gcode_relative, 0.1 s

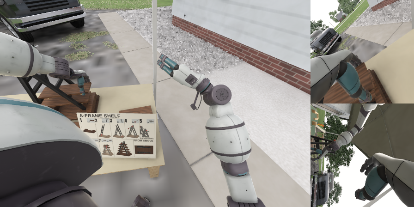R 588 256 1189, 48 88 -3, -65 38 66, 64, tips 21 16 153, 34 100 154, 9 100 154. L 388 782 937, -8 8 -99, -73 -68 0, 103, tips 21 2 153, 30 -121 154, 6 -122 154. Base. Head 34 50. Camera 160 43 1474, 53 35 -77, 55 -83 0

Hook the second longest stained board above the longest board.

T1 G91 G1 X0.0 Y0.0 Z0.0 A0.0 B0.0 C0.0 S64.2
T2 G91 G1 X0.0 Y0.0 Z0.0 A0.0 B0.0 C0.0 S86.9
T2 M100 (thumb) 0.1 -3.6 -1.0
T2 M100 (index) 0.6 3.5 -0.1
T2 M100 (middle) -0.1 2.6 -0.5
